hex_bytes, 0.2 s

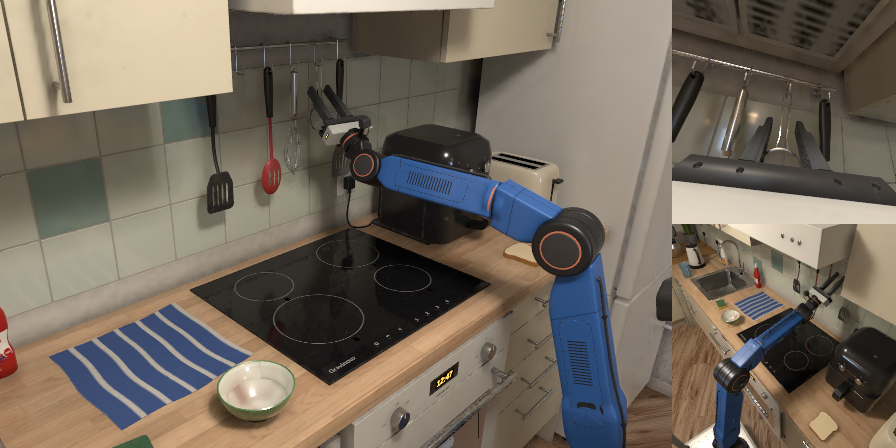R -39 267 1534, -49 -56 66, 80 1 60, 42. Camera 717, 1 39 92, 100 -1 0

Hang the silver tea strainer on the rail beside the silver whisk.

800800800800800800AC7
